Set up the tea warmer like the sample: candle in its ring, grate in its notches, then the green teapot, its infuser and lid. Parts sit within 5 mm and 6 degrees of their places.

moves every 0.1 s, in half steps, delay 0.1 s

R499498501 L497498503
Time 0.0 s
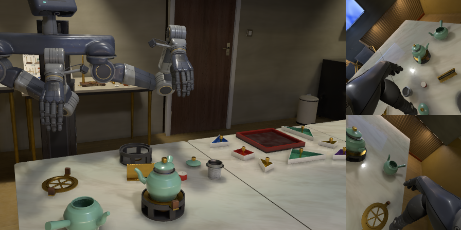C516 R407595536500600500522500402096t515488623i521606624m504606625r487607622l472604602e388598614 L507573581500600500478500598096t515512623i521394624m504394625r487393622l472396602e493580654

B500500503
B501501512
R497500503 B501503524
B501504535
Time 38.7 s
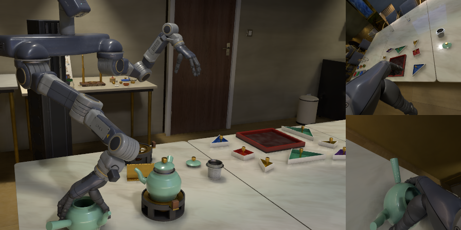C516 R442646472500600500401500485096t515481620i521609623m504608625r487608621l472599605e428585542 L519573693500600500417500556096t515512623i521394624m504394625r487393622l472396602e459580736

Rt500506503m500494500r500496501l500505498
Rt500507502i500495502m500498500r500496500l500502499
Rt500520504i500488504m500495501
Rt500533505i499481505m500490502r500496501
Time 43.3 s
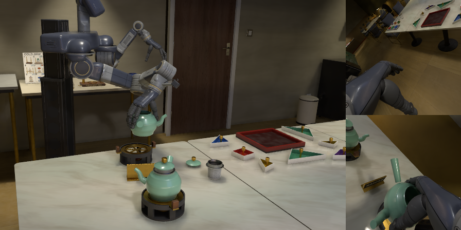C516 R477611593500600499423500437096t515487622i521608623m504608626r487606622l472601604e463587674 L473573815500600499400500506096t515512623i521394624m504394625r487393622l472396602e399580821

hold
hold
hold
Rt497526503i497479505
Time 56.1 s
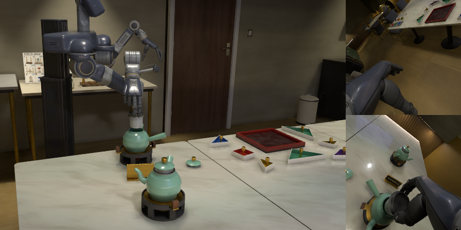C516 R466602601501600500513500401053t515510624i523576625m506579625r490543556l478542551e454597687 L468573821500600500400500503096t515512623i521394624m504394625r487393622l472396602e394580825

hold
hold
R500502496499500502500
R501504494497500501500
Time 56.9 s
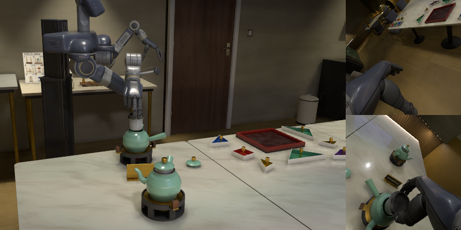C516 R466604600499600499512499401053t515510624i523576625m506579625r490543556l478542551e453599686 L468573821500600500400500503096t515512623i521394624m504394625r487393622l472396602e394580825

R499534497
R497536498
R497536498
R498532499
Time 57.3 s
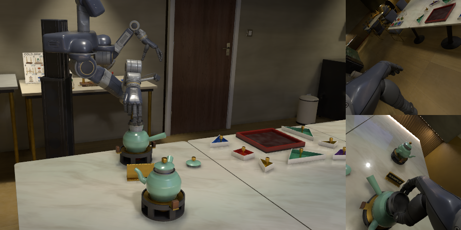C516 R466612600499600499513499401053t515510624i523576625m506579625r490543556l478542551e448604687 L468573821500600500400500503096t515512623i521394624m504394625r487393622l472396602e394580825

R498526499
R498520499
R498514499
R499508497
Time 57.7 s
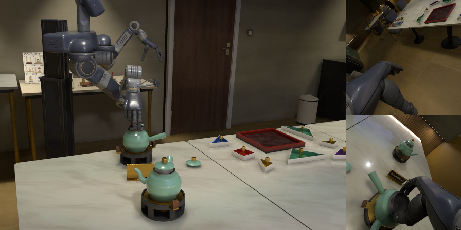C516 R466617600499600499512499401053t515510624i523576625m506579625r490543556l478542551e444609687 L468573821500600500400500503096t515512623i521394624m504394625r487393622l472396602e394580825

R498504499500500500500
hold
hold
R498504496
hold
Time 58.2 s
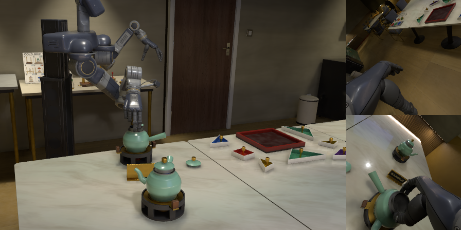C516 R467618600499600498512498401053t515510624i523576625m505579625r490543556l478542551e443609688 L468573821500600500400500503096t515512623i521394624m504394625r487393622l472396602e394580825

Rt501516499i500492499m500491498
Rt500506500i500497500m500497500
R498500499t500499500i500501500m500501500
R498490499t500498500i500502500m500502500
R504480498t500497500i500504500m500504500
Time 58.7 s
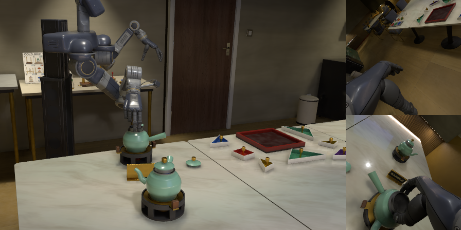C516 R466617600499600498512499401055t514509624i524577625m505580626r490543556l478542551e443609687 L468573821500600500400500503096t515512623i521394624m504394625r487393622l472396602e394580825

R531474496500498500500t500496500i500504500m500505500
R564476492500496500500t500495500i500510500m500507500r500498504l501498502e535466493
R592490489500494500500t501498500l500499503e536466492
R610506486501492498500m501504500r500498507l501498506
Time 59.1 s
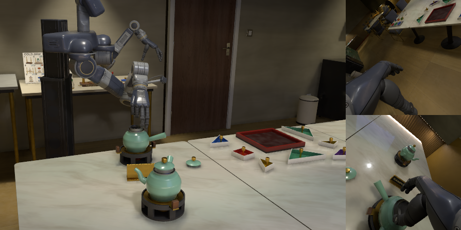C516 R477612599499600499515499401066t514504624i524584625m506586625r490542557l478541552e449604686 L468573821500600500400500503096t515512623i521394624m504394625r487393622l472396602e394580825

R614518486501492498500
R614526486501492498500t500501500l500499502
R612536487501492498500r500500502l500500502
R608546489501490498500r500500502e524488468
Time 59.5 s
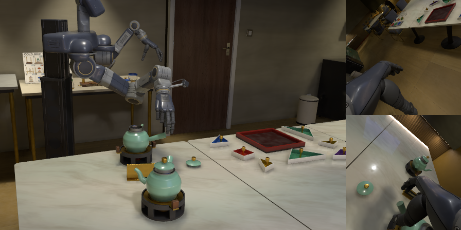C516 R502617596499600499521500402069t515505624i524588625m506589625r490541563l478539557e456600681 L468573821500600500400500503096t515512623i521394624m504394625r487393622l472396602e394580825

R601560489501490498500
R591572490501492498500r500500502l500500502
R566576492500494496500
R541572495500494496500
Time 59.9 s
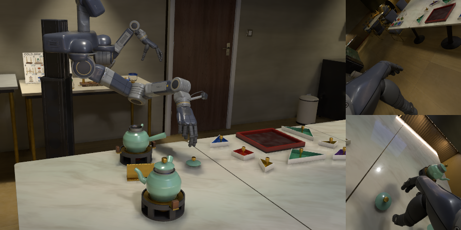C516 R524631594499600500527501404068t515505624i524588625m506589625r490540565l478539559e461598672 L468573821500600500400500503096t515512623i521394624m504394625r487393622l472396602e394580825

R518556497
R506536499
R499518497
hold
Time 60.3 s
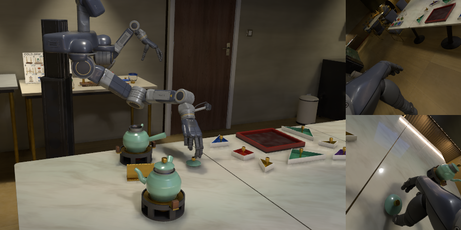C516 R528641594500600500529500404068t515505624i524588625m506589625r490540566l478539560e460602669 L468573821500600500400500503096t515512623i521394624m504394625r487393622l472396602e394580825

hold
hold
R497506498t500510500i500491500m500492500
R497512498t500513500i500488500m500488500
R497518498t500513500i500488500m500488500e499502502
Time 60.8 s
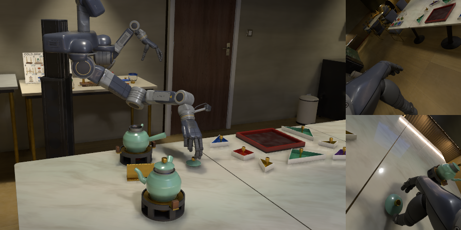C516 R528643594500600500529500404060t515509624i524584625m506585626r490540566l478539560e460603668 L468573821500600500400500503096t515512623i521394624m504394625r487393622l472396602e394580825

R497520498t500511500i500488500m500488500
R497516501t500508500i500495500m500495500
R498512499t500502500i500495500m500494500
R498508499t500502500
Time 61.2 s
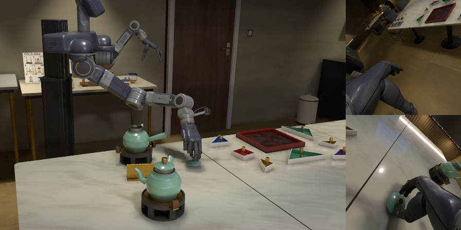C516 R528646594500600500529500404035t515522624i524571625m506572626r490540566l478539560e459604669 L468573821500600500400500503096t515512623i521394624m504394625r487393622l472396602e394581825

R498506499
Rt500508498i499495499m500495498r500500498l501500498
Rt500502500i500499500m500498500r499500500l501500500
Ri500501500m500501500
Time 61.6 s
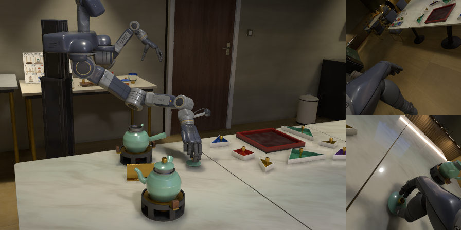C516 R528648594500600500529500404027t515526624i523567625m506568625r490540565l479539559e459604668 L468573821500600500400500503096t515512623i521394624m504394625r487393622l472396602e394581825

Rm500502501r500500501
Rt500502500i500497500m500496500
Rt500504500
R499500497t500505500m500495500
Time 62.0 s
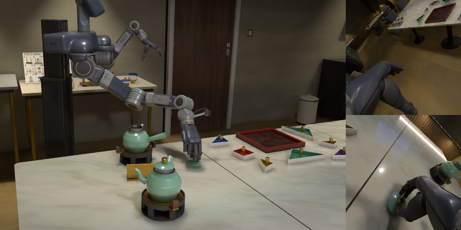C516 R528648594500600500529500404027t515526624i524568625m506567625r490540566l479539560e459604668 L468573821500600500400500503096t515512623i521394624m504394625r487393622l472396602e394581825

Ri500496500m500495500
Rt500504500i500496500m500495500
R498500499i500496500m500495500
Rt500504500i500496500m500495500
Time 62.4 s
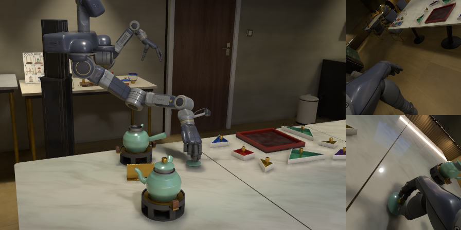C516 R528648594500600500529500404016t515531624i524562625m506560625r490540566l479539560e459604668 L468573821500600500400500503096t515512623i521394624m504394625r487393622l472396602e394581825

Rt500499500i500496500m500497500
Ri500496500m500500499
Ri500495500m500501499
Ri500495500
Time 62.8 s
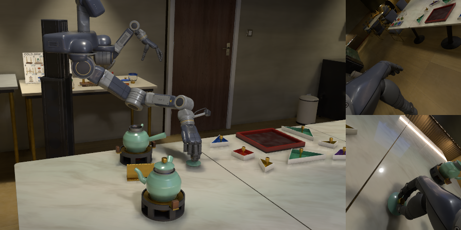C516 R528648594500600500529500404014t515530624i524558625m507559625r490540566l479539560e459604668 L468573821500600500400500503096t515512623i521394624m504394625r487393622l472396602e394581825

Rt500504499i500499499m500498499
Rt501511497i499498498m499495498r500500498l500500498
Rr500500497
R498496499i499496499l501500497
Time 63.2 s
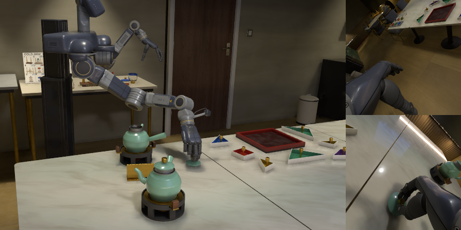C516 R528648594500600500529500404011t515532624i524557625m506558624r490540565l479539559e459604668 L468573821500600500400500503096t515512623i521394624m504394625r487393622l472396602e394581825

R498486499t501511497i499494498m500495498r500500497
R498470499500498500500t501512497i499493498m500494498r500500497l501500498
R494444499500494500500l500500498
R488422500500492500500t501513496m500493497r500500497l500500498
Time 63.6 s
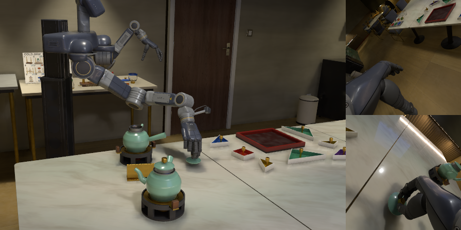C516 R528643594500600500530500405010t515533624i524557625m506558625r490540561l479539556e459603669 L468573821500600500400500503096t515512623i521394624m504394625r487393622l472396602e394581825

R474404500500488500500t501515495i498492497m500492497l500500498e512468519
R458392503500486500500t501517494m500492496r500500497l500501498e510464525
R439396504500486500500t501518494i498491497m499491496l500501498e506468528
R425406508502484501500r500501498l500501498
